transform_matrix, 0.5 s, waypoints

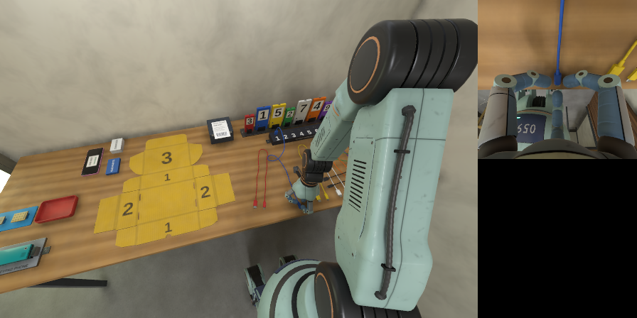R 254 -118 797, -18 1 -98, -51 -86 8, 21, tips 0 -19 132, 16 9 132, -16 9 132. Base. Camera 44 192 1509, 56 -14 -82, -24 -97 0
matrix: 0.842 -0.508 -0.179 0.254 -0.515 -0.857 0.009 -0.118 -0.158 0.084 -0.984 0.797; gripper: 0.021; thumb: 0.000 -0.019 0.132; index: 0.016 0.009 0.132; middle: -0.016 0.009 0.132
base: 0.000 0.000 0.000

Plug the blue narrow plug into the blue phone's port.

matrix: 0.842 -0.510 -0.177 0.252 -0.517 -0.856 0.009 -0.117 -0.156 0.084 -0.984 0.780; gripper: 0.012; thumb: 0.000 -0.014 0.132; index: 0.012 0.007 0.132; middle: -0.013 0.007 0.133
